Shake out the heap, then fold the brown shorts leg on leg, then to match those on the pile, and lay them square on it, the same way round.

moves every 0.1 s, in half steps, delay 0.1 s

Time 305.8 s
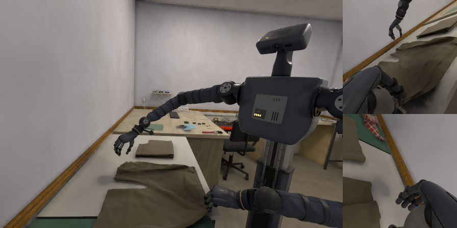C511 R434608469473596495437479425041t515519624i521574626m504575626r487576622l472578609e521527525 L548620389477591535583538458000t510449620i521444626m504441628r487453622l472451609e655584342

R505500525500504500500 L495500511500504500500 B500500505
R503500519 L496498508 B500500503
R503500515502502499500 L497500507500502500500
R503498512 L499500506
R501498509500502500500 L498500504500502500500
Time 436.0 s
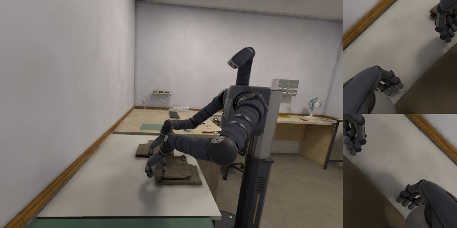C511 R485624490518598498406517471048t515516624i521578625m504578625r487578622l472580609e548581562 L487624444518598506597483484047t515484624i521422625m504422625r487422622l473419610e543553369

R500524500 L500524500
R500516500 L500516500
R500508500 L501508502
hold
hold
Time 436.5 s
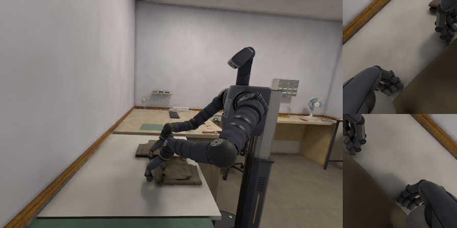C511 R485628490518598498406517471048t515516624i521578625m504578625r487578622l472580609e549582562 L487628444518598506597483484048t515484624i521422625m504422625r487422622l473419610e544555370

hold
R504502502t500503500i500498500m500499500r500495500l500494500 L503502498t501496500i500502500m500501500r500505500l500506500
R507502503502500499500t501513498i500493499m500497499 L506502498499500498500t501487498i500507499m500503499
R507502503502500496500t502524495i500487498m500494499 L506502498499500496500t502476495i499512498m500506499r500505500
R506502501501500494500t502526494i500486498m500492499r500496499l500497500 L506502498499500496500t502474493i499514497m500508498r500503500l500503500
R504500502501500494500t503530489i499483496m500489498r500496499l500496500 L504500499498500494500t503469489i499517496m500511498r500504500l500504500
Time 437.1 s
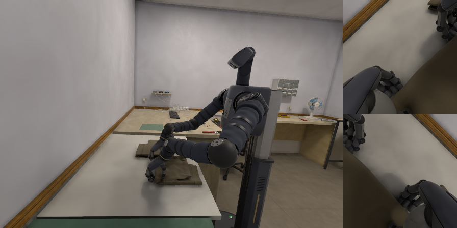C511 R486628491520598499406519471026t516530622i521569624m504574624r487574622l472575609e549582562 L489628444520598506597481484027t516470622i521430624m504426624r487427622l473425609e544555370

R504500502503500493500t502523491i499485496m500489498r500494500l500494500 L504500499500500493500i500515496m500510498r500506500l500506500
R504500502503500491500t502517493i499486496m500490498r500493500l500493500 L506502498499500491500t502483493i500514497m500509499r500506500l500506500
R506500501503500491500i500485496m500492499r500493500l500494500 L506502498498500489500t502486494i500515496m500508499r500506499l500506500
R507502503503500491500t501515494i500484496m500493499r500494500l500495500 L506502498498500489500t501485494i499516496m500508499r500506499l500505500
R505504504502500489500t501516493i500483495m501492499r500495500l500496500 L506502498498500489500t501483493i499517495m500508498r500506499l500505500
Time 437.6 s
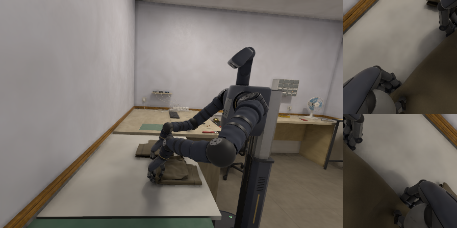C511 R488628491527596501408526472004t518545618i521564624m504564624r487564621l472566609e547581560 L490628444527596505595474484005t517456619i521436624m504435624r487434622l473433610e542554371

R507502503503500491500t501517492i499482494m501492498r500496500l500496500 L509502499498500489500t501482492i499517495m501508498
R507502503503500493500t501518491i499481493m501491497r500496500l500496500 L508502497497500492500t502481491i500519494m501509498r500505500l500504500
R507504503t501519491i498481493m500491497 L508502497m501509497
R508502504r500497500 L506504498t501480490i499520493m500509497r501504500
Rt501520490i498480493m500491497l501499500 L506504498m500510497r501504499l500502500
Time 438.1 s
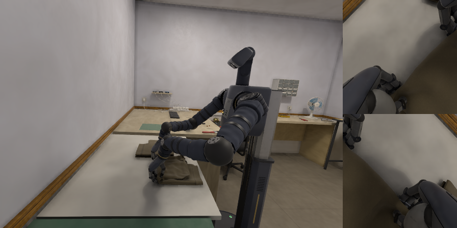C511 R489628491533595502409532472003t518545619i521564625m504562624r487560622l472561609e547581560 L492628444533594503593468485004t518456620i522436625m504437625r487439622l472439610e541554372

R502504503502502499500r500497500l501498500 Li499520493
Ri500479493m501491497 Lt501479489r500504499
R502504503t501521489m500490496 Lt501478489i500521493l500501500
Ri499479492l500499500 Lm500510496l500501500
R504504502i498479492m500490496r501497499 Li498521492r500504499
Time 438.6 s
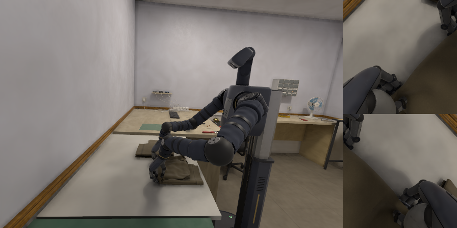C511 R490628492533594502409532473002t519545620i522563626m504561625r487558623l473559609e547581560 L492628444533594503593468485004t518456620i522437626m504438625r487440622l472441610e541554372

Rt501522489i498478492l500499500 L503502498t501477488l500501500
Li498522492m501510496l500501500
Rm501490496l500499500
Rt501523488m501489496r500497499l500499500 Lm501510496
Ri499477491 L502504499t501476488m501511496l500501500
Rl500499500 Lr501504499
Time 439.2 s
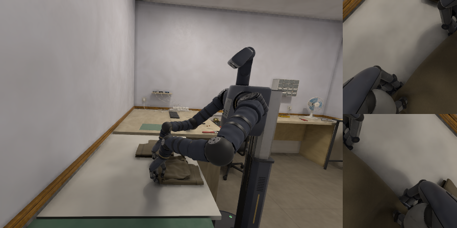C511 R490628491533594502409532473002t518545621i520563626m504560625r487556622l473557609e547581560 L493628444533594503593468485004t519457621i523437626m504439625r487442622l472442610e542554371

Ri500477491 Li497522491
R502500503 L503500498t501475487l500501500
R502496503500500500500t501524487 L503496498500500500500m500511495
R503488501 L502488496
R504478499499500503500e494492509 L504480495501500502500i498523491m500511495
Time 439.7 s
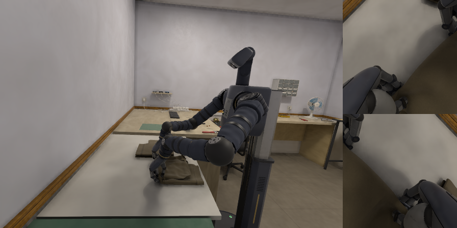C511 R490627491533594502409532473001t519545621i520562626m504560626r487556622l473556609e547581560 L493627443533594503593468485003t519456621i522437626m504439626r487443622l472444610e542554371

R503472498l500499500 L505472494
R503468498499500503500m500489495 L505466494501500504500t501475487
R505464497499500503500 L504464495
R506466498499500503500 L505466494501500504500
R505468497499500503500r500498500 L505466494r500503500e505478487
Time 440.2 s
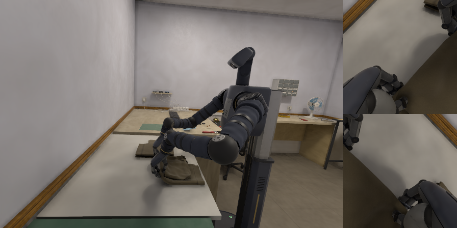C511 R491618490530595502409530472001t519545621i520562626m503559625r487555622l473555609e545579562 L495619442530595504594471484003t519456621i523437626m504439625r487443622l472444610e544550367

R505466497499500503500 L507466496499500503500
R508466497499500506500 L507466496501500504500l500501500
R508468497 L508466494501500504500m501511495
R508466497499500503500 L508464494501500504500
R508466497499500503500 L507466496
